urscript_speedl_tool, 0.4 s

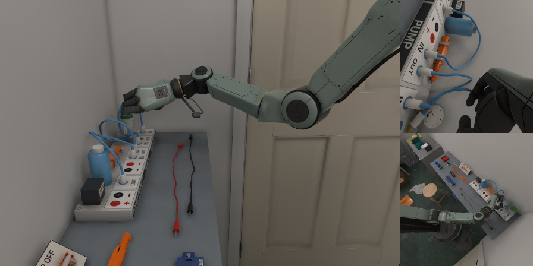R -231 325 1000, -77 46 44, -56 -16 -81, 10, tips 22 36 129, 23 77 131, 8 53 89, -13 49 79. Base. Camera 467, 0 37 93, 100 0 0

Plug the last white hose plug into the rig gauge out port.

speedl(in_tool([0.015, 0.084, -0.019, -0.14, 0.16, 0.31]), a=5)
rq_move(233)
set_thumb([0.000, 0.000, 0.000])
set_index([0.000, 0.000, 0.000])
set_middle([0.000, 0.000, 0.000])
set_ring([0.000, 0.000, 0.000])
set_base([0.000, 0.000, 0.000])
